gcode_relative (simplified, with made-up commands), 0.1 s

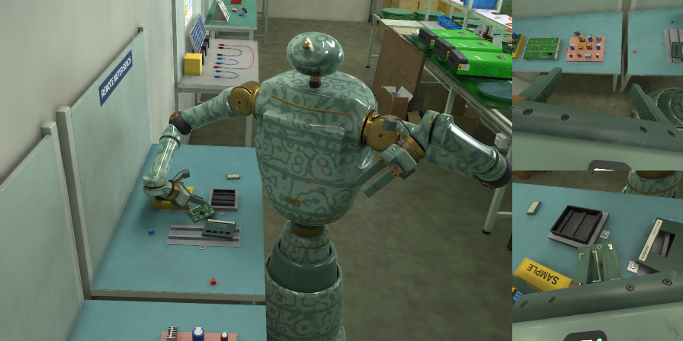R 191 -352 812, -74 37 -55, 45 89 0, 15. L 408 303 1201, 51 -53 -67, -85 -44 -30, 110. Base. Camera 1434 589 1774, -77 -44 -47, -52 85 5

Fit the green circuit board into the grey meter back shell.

T1 G91 G1 X0.9 Y-0.4 Z-2.8 A0.0 B0.0 C0.0 S24.9
